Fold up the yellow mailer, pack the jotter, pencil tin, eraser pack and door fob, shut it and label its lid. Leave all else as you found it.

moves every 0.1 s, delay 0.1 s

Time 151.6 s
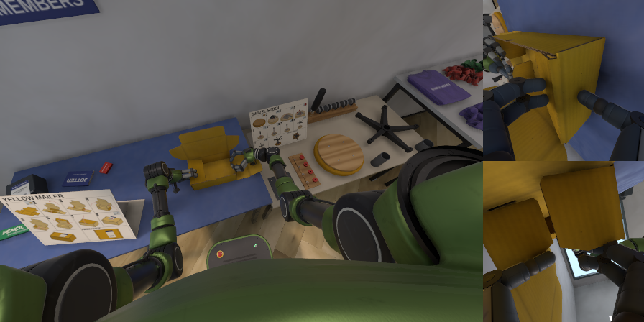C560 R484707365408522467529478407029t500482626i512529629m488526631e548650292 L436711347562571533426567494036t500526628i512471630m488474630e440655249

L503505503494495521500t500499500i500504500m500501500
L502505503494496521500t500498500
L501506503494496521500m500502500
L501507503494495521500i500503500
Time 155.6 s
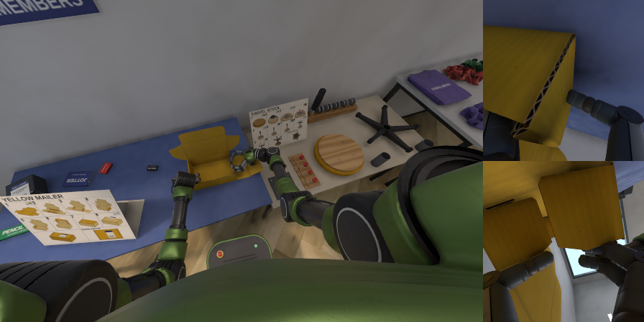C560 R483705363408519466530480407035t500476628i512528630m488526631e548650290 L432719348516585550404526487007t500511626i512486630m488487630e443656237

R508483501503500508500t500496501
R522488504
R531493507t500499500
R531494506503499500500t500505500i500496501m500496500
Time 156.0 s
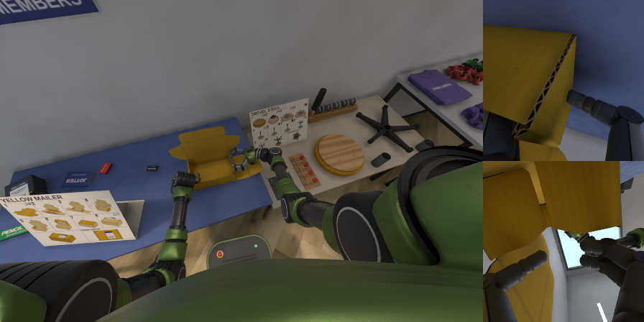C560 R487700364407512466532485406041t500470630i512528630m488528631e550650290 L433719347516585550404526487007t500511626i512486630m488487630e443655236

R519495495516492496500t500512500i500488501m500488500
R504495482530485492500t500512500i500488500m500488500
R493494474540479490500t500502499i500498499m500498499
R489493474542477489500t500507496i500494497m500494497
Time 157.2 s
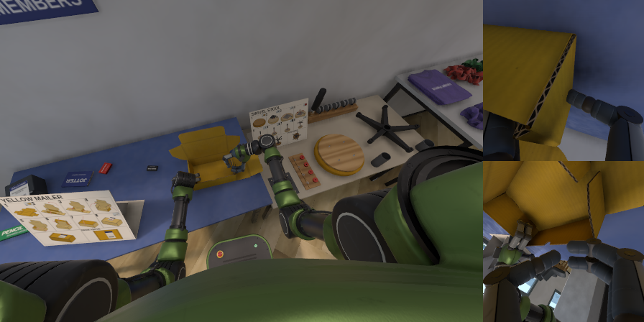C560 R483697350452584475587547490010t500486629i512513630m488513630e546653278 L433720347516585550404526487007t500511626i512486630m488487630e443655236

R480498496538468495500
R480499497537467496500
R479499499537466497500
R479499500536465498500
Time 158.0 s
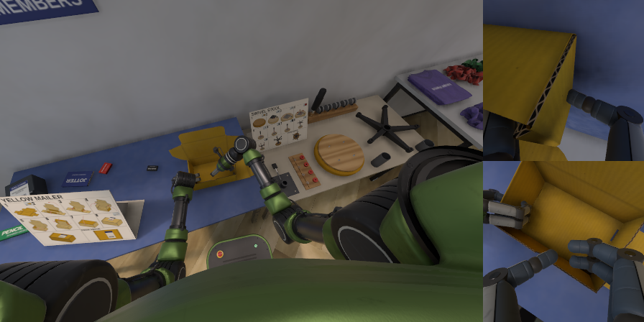C560 R468696351458588524553502585013t500484630i512514631m488514631e541653277 L433720347516585550404526487007t500511626i512486630m488487630e443655236

R477501504531461501500
R476501505531460501500
R476501505530459501500
R474501506529458500500
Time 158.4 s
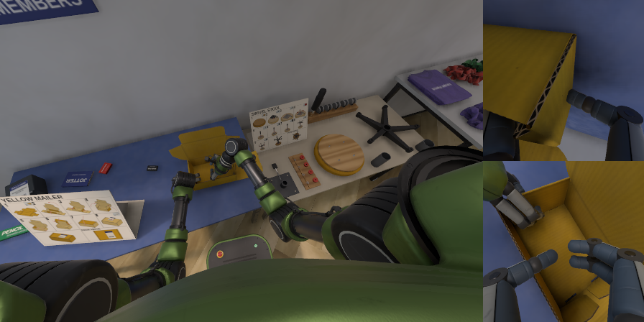C560 R461697353446578532514471595013t500484630i512514631m488514631e539652278 L433720347516585550404526487007t500511626i512486630m488487630e443655236

R473501506528458499500
R472501506527458499500
R471501506527458498500
R469501506526457497500
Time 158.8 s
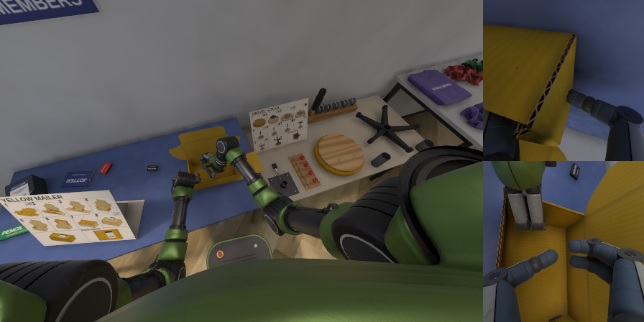C560 R451697355430567525468440574013t500484630i512514631m488514631e533650284 L433720347516585550404526487007t500511626i512486630m488487630e443655236

R467501505526457494500
R465500505526457492500 Lt500493498
R463498504526458490500
R461496504525460488500
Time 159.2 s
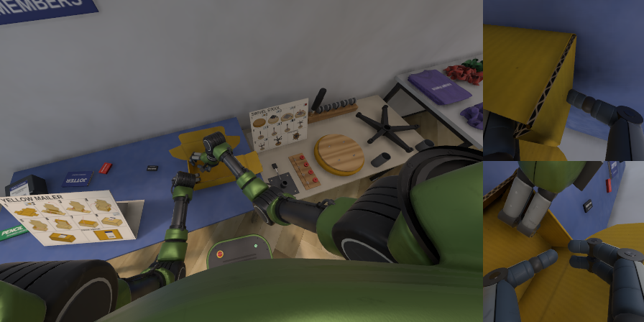C560 R437698358426567505434427518013t500484630i512514631m488514631e521643293 L433720347516585550404526487007t500511627i512486630m488487630e443655236

R466496503521467488500
R473496502516475490500
R485497501510486494500
R494498500505494497500
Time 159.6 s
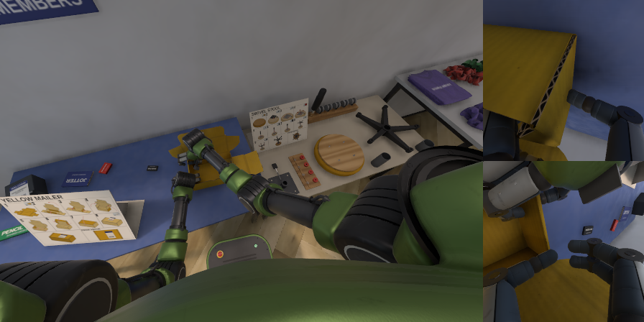C560 R427697359435576495427436476013t500484630i512514631m488514631e512637297 L433720347516585550404526487007t500511627i512486630m488487630e444655236

hold
R501499500500500500500
R501499499
R501500500 Lt500495499i500511493m500511492
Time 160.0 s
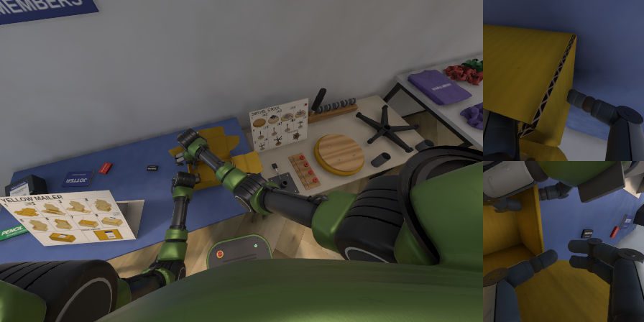C560 R424697359438578495427439469013t500484630i512514631m488514631e509636297 L433720347516585550404526487007t500511627i512487630m488487630e443655236

R501507501500501500500 Lt500497500i500509494m500510492
R501514502500502500500 Lt500498501i500508494m500509493
R501517502500502500500 L501500499t500498501i500507495
R501515501 L501501499m500508494
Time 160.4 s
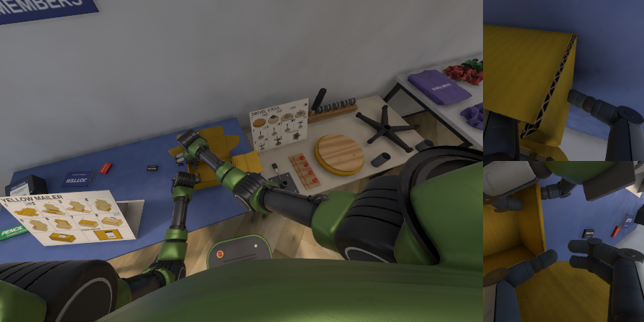C560 R424700360438578495426439470013t500484630i512514631m488514631e509635298 L433720347516585550404526487008t500512628i512486630m488487630e443655236

R501512500 L501502500t500498500m500507494
R501512499 L501503500i500506495
R501514499 L501504500t500498500i500506496m500506495
R501515499t500493505 L501505500
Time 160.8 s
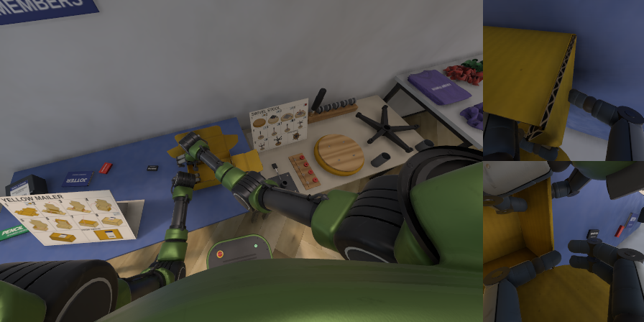C560 R424704361437578496426439470007t500491625i512514631m488514631e508634300 L432720348516585550404526487009t500513627i512487630m488488629e443655237

R502513498t500490507 Lt500498501i500505497
R502511498t500486510 Lm500505497
Rt500483511
Rt500480512 Lt500497499m500503498
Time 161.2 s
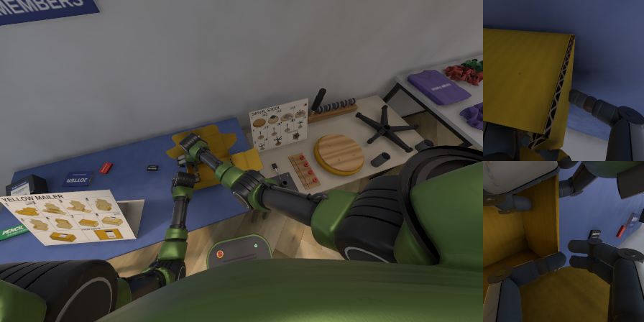C560 R424705361437578496426439470003t500495622i512514631m488514631e507633300 L432720348516585550404526487007t500513628i512489628m488490628e443656238

Rt500478513 Li500502499
Rt500475514 Lm500502499
Rt500473514 Lt500496499m500503499
Rt500472514
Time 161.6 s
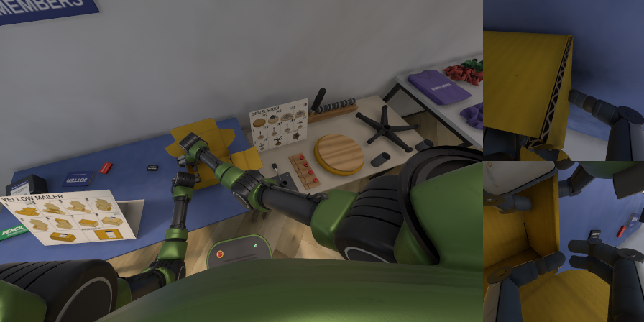C560 R424705361437578496426439470005t500493624i512514631m488514631e507633300 L432721348516585550404526487006t500513628i512489628m488490627e443656238

R502503498t500470513
R502494498t500470513 Li500502499
R502486499t500470511 Lt500499499i500501499m500501499
R502481500t500473508i500502500m500502500 Lt500501500i500500499m500500499
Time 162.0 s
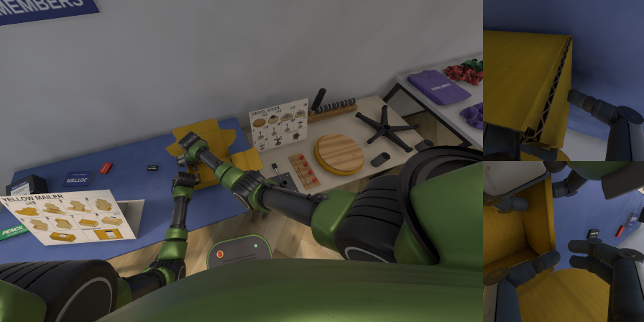C560 R424703361438578496426440470013t500485629i512514631m488514631e508634300 L432721348516585550404526487006t500512628i512489629m488490628e443656238

R509481501501500501500i500503500 Lt500503500i500499499m500500499
R520484501502500500500t500485502i500504500m500504500 Lt500504501i500497500m500499500
R529486501503500500500t500499499i500502499m500502499 Lt500505501i500496501m500497500
R533488501503500499500t500506494i500505500m500505500 Lt500511501i500490501m500489501
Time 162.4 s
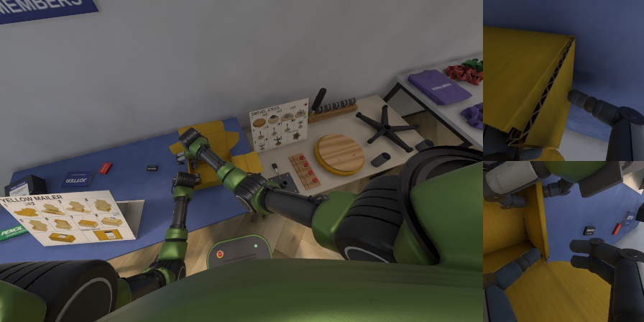C560 R427696360438578497426440470041t500459637i512517631m488516631e511637296 L433721347516585550404526487010t500514628i512487628m488488628e444655236

R534490502503500499500t500515493i500504500 L501487498t500522502i500482502m500480502
R534491504503500499500t500509494i500509500m500509500 L501470499t500528513i500470514m500469513
R544496507501500499500i500509500m500509500 L501455500t500516513i500474514m500482513
R558501510497500498500t500500499 L501450500i500480511m500493509
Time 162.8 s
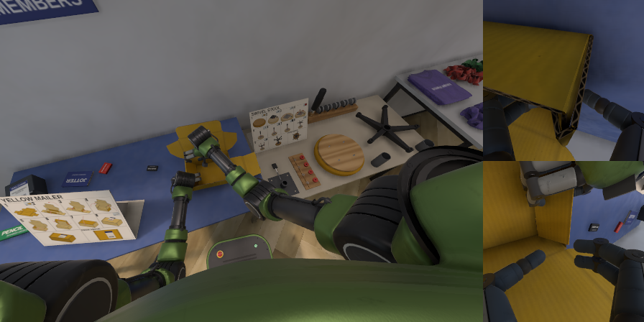C560 R441692362439579500425442468037t500470630i512523630m488523631e521643292 L433715347516585550404526487060t500539636i512463638m488463637e443655235

R570506513494501497500 L504457503496501497500t500502504i500496504m500498504
R575507515493500497500 L508469508491502492500i500504501m500499503
R576509515494500497500 L511478512488503488500i500507500m500498502
R575509514494500498500 L512482514486504486500t500500501
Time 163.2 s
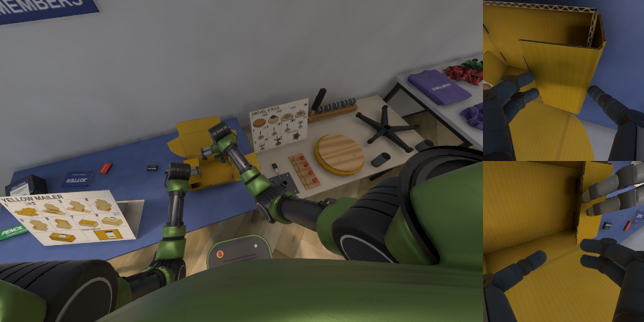C560 R465694367441581495423443472042t500470629i512529631m488529631e531647292 L434701349522587544406531486071t500544643i512454645m488458644e443655243

R575511513494500498500 L512483514486505486500
R575511512494500498500 L512483513486505486500
R575514512495499499500 L509487509489503489500
R574517511495499501500 L505492504
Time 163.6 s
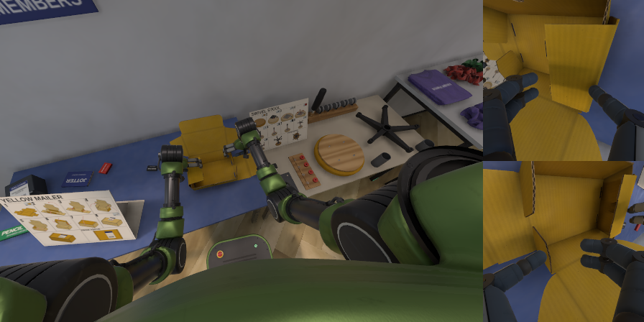C560 R492699372443581489422442476042t500470629i512529631m488529631e540648292 L439695353539588527412544485070t500544643i512457644m488458644e441653257

R572524509495499504500
R569531507495500506500 L501499499
R557534504496501508500
R541533501497501509500
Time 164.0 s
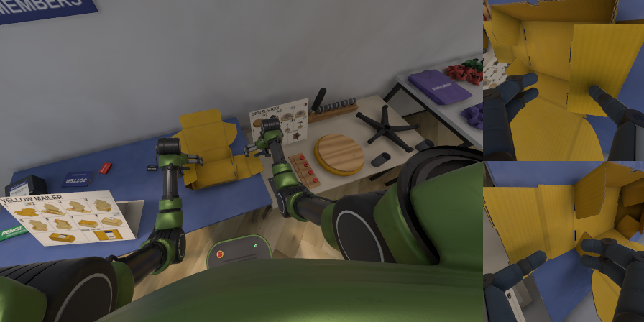C560 R518708375438577483426436479042t500470629i512529631m488529631e548647295 L440694354542587524413546484069t500544643i512457644m488458644e441652259

R523524499498501506500 Lt500499500
hold
R502503499
hold
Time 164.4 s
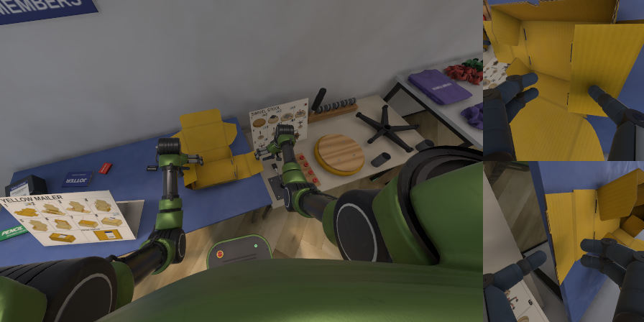C560 R526716375433572482430430482042t500470629i512529631m488529631e551647297 L440694354542588524413546484069t500543643i512457644m488458644e440652258

hold
hold
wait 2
L500499497
R500498499
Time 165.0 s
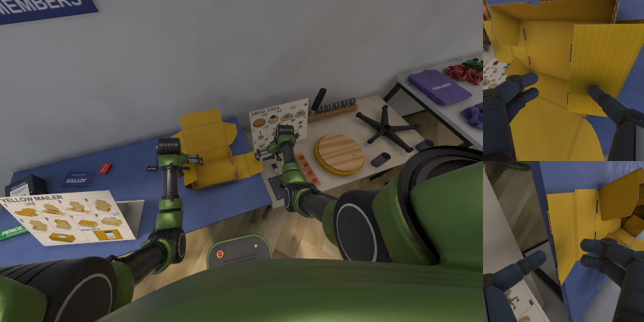C560 R526716375433572482430431482042t500470629i512529631m488529631e551647297 L440694354542588524413546484069t500543643i512457644m488458644e441652259

hold
R500499499500500501500
hold
L500499499
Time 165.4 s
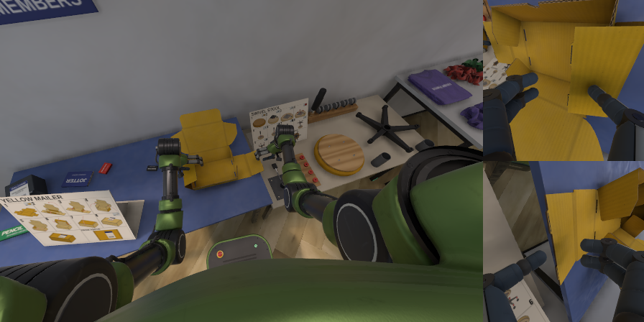C560 R526715375433572482430430482042t500470629i512529631m488529631e551647297 L440693353542588524413546484069t500543643i512457644m488458644e441653258

R500499499500501500500t500497500i500503500m500503500 L499498499t500503502i500498502m500498502
R502494500496513500500t500489511i500511511m500511511 L495490498t500512502i500489502m500489502
R504488500490528502500t500483516i500519516m500519516 L489482495500500499500t500505502i500498502m500498502
R505484500485540503500t500479513i500524513m500524513 L475494485503502488500t500510501i500493501m500492501
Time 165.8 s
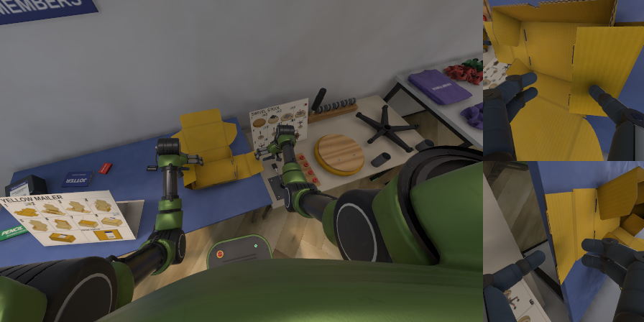C560 R526714376431571486430430490056t500463635i512536637m488536637e552647296 L439692353542587524413546484081t500550645i512452646m488452646e440653258

R504484499483544503500t500476507i500521506m500521506 L462517472508504476500t500510500i500490500m500489500
R501485499482545503500t500472502i500525502m500526502 L464534468512505472500i500489500m500489500
R499485499482545504500t500480501m500518501 L477536473514504476500
R497487498481545505500t500489499i500512499m500512499 L491526485510502486500
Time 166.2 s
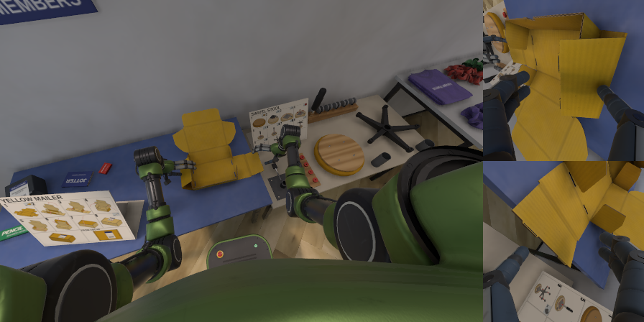C560 R527709376428568511441431541119t500431646i512567647m488568647e553649291 L428697345564571529428569493101t500559646i512442647m488442647e437654249

R496488498480544505500 L499514493
R495491497479543505500t500499500i500501500 L501503499502500499500
R493492497478543506500 L501500499
R491493496477542506500
